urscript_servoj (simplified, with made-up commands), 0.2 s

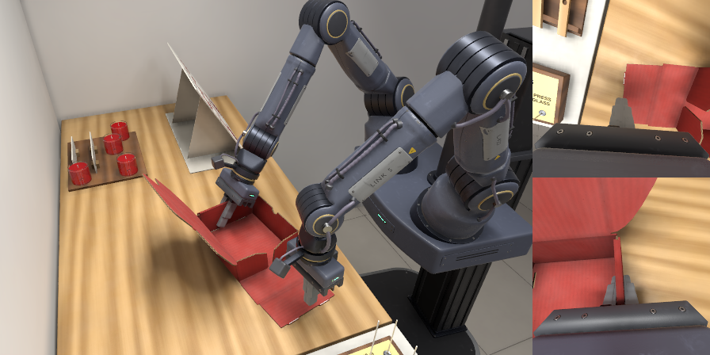R joints -30 53 -18 98 -45 4 40, 580 -23 23, 52 20 -83, 36 -93 0, 9. L joints -1 30 -12 104 -19 45 25, 448 281 54, 0 -1 -100, 36 -93 1, 0. Torso joints 473. Base. Camera 668 789 726, -20 -79 -58, -97 24 0
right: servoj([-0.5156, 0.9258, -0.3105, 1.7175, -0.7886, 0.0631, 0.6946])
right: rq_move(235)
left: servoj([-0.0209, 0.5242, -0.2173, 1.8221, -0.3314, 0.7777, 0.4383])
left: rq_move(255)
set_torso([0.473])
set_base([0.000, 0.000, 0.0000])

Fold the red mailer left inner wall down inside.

right: servoj([-0.5545, 0.9528, -0.3780, 1.7301, -0.7830, -0.0106, 0.7163])
right: rq_move(254)
left: servoj([0.0171, 0.5599, -0.2311, 1.8558, -0.3426, 0.6953, 0.4195])
set_base([0.000, 0.000, -0.0002])
